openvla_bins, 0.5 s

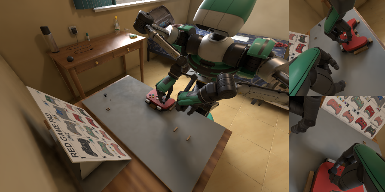R 108 24 709, 1 75 66, -86 35 -38, 6, tips 16 32 124, 15 61 125, 7 45 63, -10 43 56, -22 42 51. L 183 68 590, 2 74 67, 83 36 -43, 17, tips 15 -25 124, 16 -70 125, 6 -44 74, -10 -41 66, -21 -40 60. Base. Camera 564, -2 -74 -67

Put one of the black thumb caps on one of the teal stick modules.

128 131 130 128 128 128 0 128 128 128 128 128 128 128 128 128 128 128 128 128 128 128 128 128 128 128 128 128 45 128 128 128 128 128 128 128 128 128 128 128 128 128 128 128 128 128 128
